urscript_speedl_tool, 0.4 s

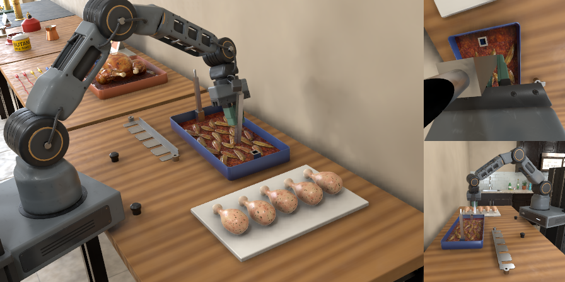R 7 592 1338, 15 94 -31, -90 0 -44, 14. Base. Camera 734, -4 44 90, 100 10 0

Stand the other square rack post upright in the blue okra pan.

speedl(in_tool([0.026, -0.047, 0.034, 0.00, 0.40, 0.00]), a=5)
rq_move(255)
set_base([0.000, 0.000, 0.000])
